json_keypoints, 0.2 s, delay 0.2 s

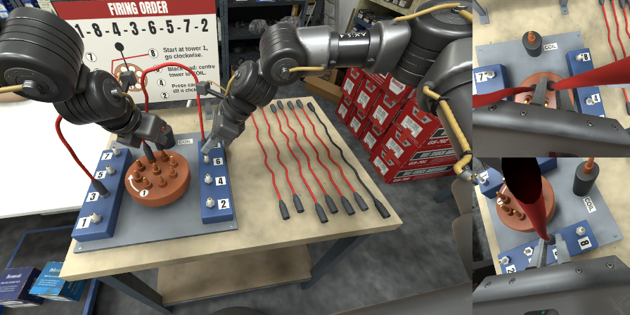R 539 -11 119, 10 54 -83, 98 -20 -1, 18. L 551 108 153, 46 -22 -86, -43 -90 -1, 18. Base. Head -10 48. Camera 129 -14 513, 66 -12 -74, -18 -98 0
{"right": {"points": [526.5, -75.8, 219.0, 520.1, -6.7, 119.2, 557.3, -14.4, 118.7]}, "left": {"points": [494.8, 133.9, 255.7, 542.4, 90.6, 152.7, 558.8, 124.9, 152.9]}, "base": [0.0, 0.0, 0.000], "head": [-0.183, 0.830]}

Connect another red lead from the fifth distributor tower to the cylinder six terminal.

{"right": {"points": [526.1, -76.7, 220.1, 528.6, -9.4, 120.3, 548.1, -13.5, 120.0]}, "left": {"points": [493.8, 133.0, 256.6, 545.2, 97.8, 153.5, 554.0, 116.0, 153.7]}}
